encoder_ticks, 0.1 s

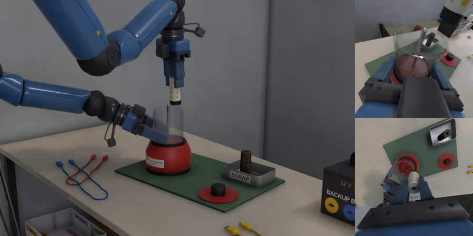R joints -19 32 84 -1 -112 -162, 591 -37 282, 8 2 -100, 1 -100 -2, 28. L joints -12 4 71 65 -27 -74, 591 16 118, 71 -57 -41, -63 -78 0, 94. Torso joints 801. Base. Camera -302 -1194 570, 59 76 -26, 79 -62 0
1827,2415,3001,2042,777,210,28,1916,2095,2858,2787,1737,1204,94,801,0,0,2048

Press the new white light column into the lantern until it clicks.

1795,2470,2901,2047,786,232,0,1914,2096,2849,2775,1739,1210,94,800,0,0,2048
